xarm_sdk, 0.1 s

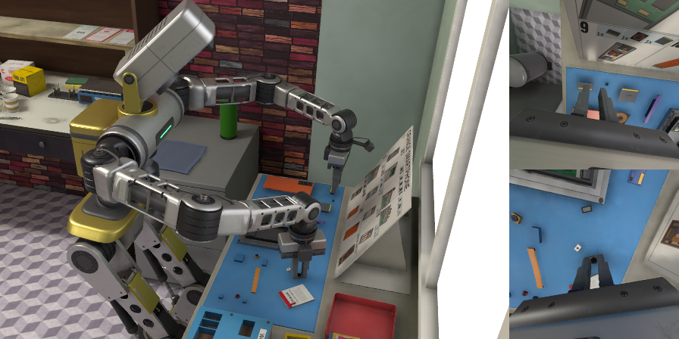R 512 -125 15, 0 1 -100, 91 42 0, 14. L 551 271 55, 0 0 -100, -8 -100 0, 17. Base. Camera 658 -1200 994, -21 82 -53, 97 26 2
right.set_servo_cartesian([512.4, -124.5, 15.0, 179.8, -0.3, 114.6])
right.set_gripper_position(105)
left.set_servo_cartesian([550.7, 270.5, 55.2, 179.9, -0.1, -4.7])
left.set_gripper_position(135)
base.move(0.0, 0.0, 0.0)

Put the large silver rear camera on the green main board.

right.set_servo_cartesian([512.4, -124.5, 19.0, 179.7, -0.3, 114.6])
right.set_gripper_position(93)
left.set_servo_cartesian([550.7, 270.6, 55.2, 179.9, -0.1, -4.7])
base.move(-0.1, 0.0, 0.0)
